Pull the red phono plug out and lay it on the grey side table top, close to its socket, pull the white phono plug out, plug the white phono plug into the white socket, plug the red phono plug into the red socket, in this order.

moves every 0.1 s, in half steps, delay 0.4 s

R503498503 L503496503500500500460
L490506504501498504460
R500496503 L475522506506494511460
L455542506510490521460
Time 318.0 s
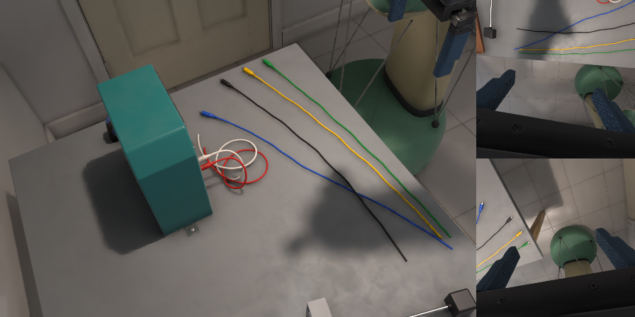C555 R460635491500600500470500595110e446598616 L552616373500600500470500595110e675587387

L438556506512488528460
L427564509515486534472
L424566509515486534500
L425566511515486534500
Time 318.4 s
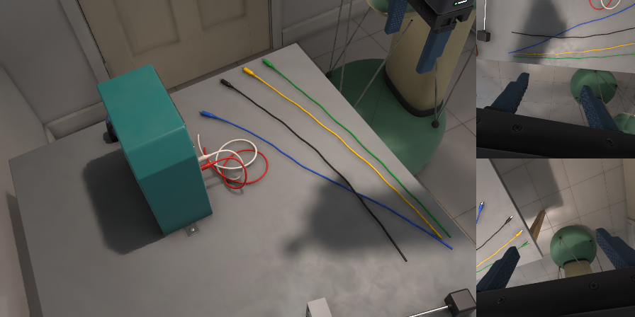C555 R460635491500600500470500595110e446598616 L548620373495600503467495594063e675589386

L424566509516484535500
L424566509516484535500
L424568509515484534500
L424568507516484535500
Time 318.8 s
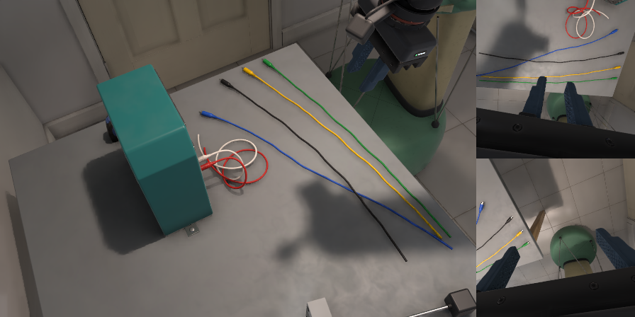C555 R460635491500600500470500595110e446598616 L533634374471595512461477589027e673601379

L424566507516484535500
L427566507515484534500
L427568507515484534500
L429566504515486534500
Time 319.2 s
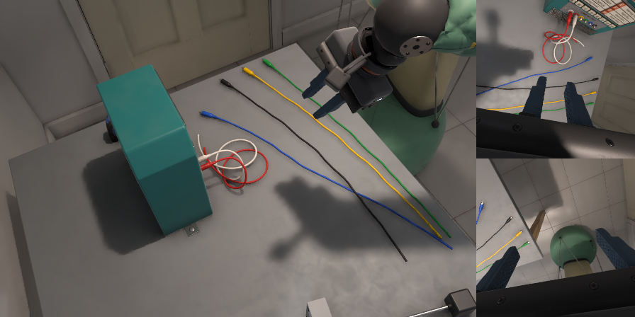C555 R460635491500600500470500595110e446598616 L518647375451585517459460582027e671610375

L431564502515486534500
L443552501510488527500
L460538500504492516500
L479520499501496507500
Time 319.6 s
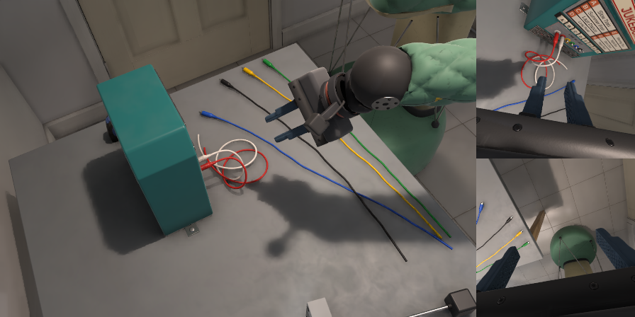C555 R460635491500600500470500595110e446598616 L502662376430569519462442572027e667617371

hold
hold
hold
hold
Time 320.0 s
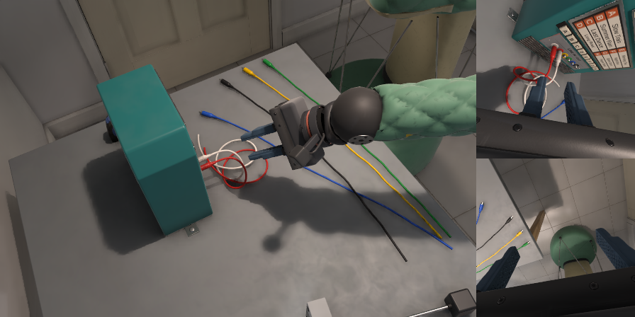C555 R460635491500600500470500595110e446598616 L489675376417553518469430564027e661624367

L500496503
L501494504
hold
hold
hold
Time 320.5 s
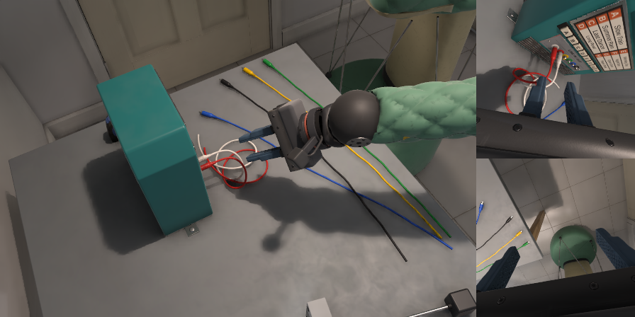C555 R460635491500600500470500595110e446598616 L489675376417552517469429563027e660625366

L490500499
L474506495
L457516492
L445524491
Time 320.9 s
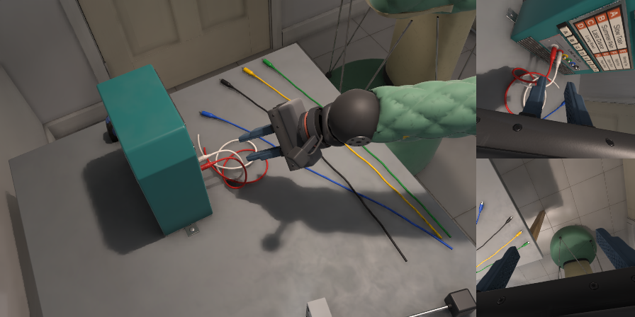C555 R460635491500600500470500595110e446598616 L489675376417552517469429563027e660625366

L442526494
L445524496
L453520502
L463516503
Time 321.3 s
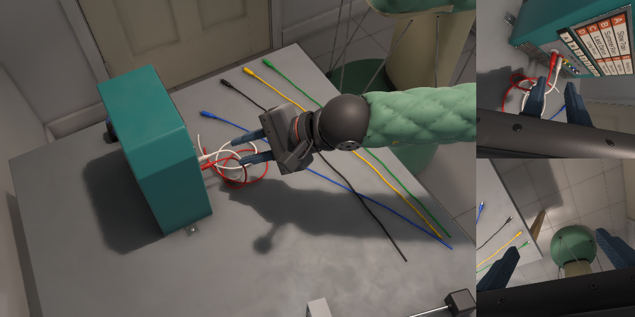C555 R460635491500600500470500595110e446598616 L484677375417552518469429563027e655630364

L473512505
L482508504
R503498503
hold
